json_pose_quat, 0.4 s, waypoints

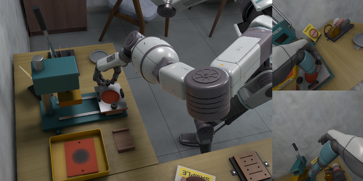R 717 -92 431, 22 89 -41, 96 -12 25, 119, tips 21 -14 152, 30 130 154, 6 130 155. L 656 188 98, 0 0 -100, -99 -11 0, 20, tips 21 -35 153, 33 -76 154, 9 -75 154. Camera 621 1085 1017, -7 -68 -73, -100 1 9
{"right": {"position": [0.717, -0.092, 0.431], "rotation": [0.274, -0.583, -0.602, -0.471], "gripper": 0.119, "thumb": [0.021, -0.014, 0.152], "index": [0.030, 0.130, 0.154], "middle": [0.006, 0.130, 0.155]}, "left": {"position": [0.656, 0.188, 0.098], "rotation": [0.001, 0.745, -0.667, -0.002], "gripper": 0.020, "thumb": [0.021, -0.035, 0.153], "index": [0.033, -0.076, 0.154], "middle": [0.009, -0.075, 0.154]}}

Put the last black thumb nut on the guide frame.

{"left": {"position": [0.655, 0.188, 0.089], "rotation": [-0.001, 0.740, -0.672, -0.005], "gripper": 0.005, "thumb": [0.022, -0.045, 0.151], "index": [0.033, -0.071, 0.153], "middle": [0.008, -0.069, 0.152]}}
